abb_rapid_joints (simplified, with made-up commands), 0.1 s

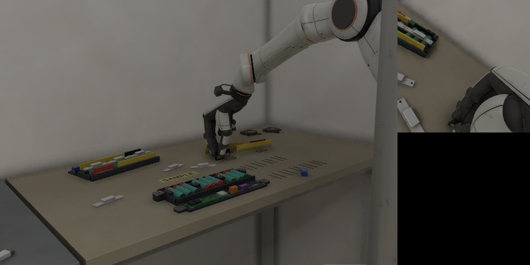R joints -27 31 80 4 38 -32, 696 381 831, 0 0 -100, 77 63 0, 2, tips 21 53 177, 34 76 178, 9 79 178, -14 57 93, -30 56 84. Torso joints 334. Base. Camera -518 355 1149, 98 7 -21, 7 -100 -3
MoveAbsJ [-27.0,31.1,80.4,4.3,38.2,-31.6], v10, fine, tool0;
g_MoveTo 2.5;
Set_thumb [21.3,53.4,176.6];
Set_index [34.1,75.9,178.2];
Set_middle [8.7,78.5,178.0];
Set_ring [-14.0,57.3,92.9];
Set_little [-30.5,55.6,83.7];
Set_torso [333.9];
Set_base [0.0,0.0,0.0];

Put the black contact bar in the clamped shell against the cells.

MoveAbsJ [-26.9,30.9,79.8,3.8,39.2,-31.6], v30, fine, tool0;
g_MoveTo 0.0;
Set_thumb [22.3,62.2,174.2];
Set_index [33.2,72.6,176.8];
Set_middle [8.7,75.9,176.9];
Set_ring [-14.0,57.1,88.9];
Set_little [-29.4,56.1,80.3];
Set_base [0.2,-0.1,0.0];
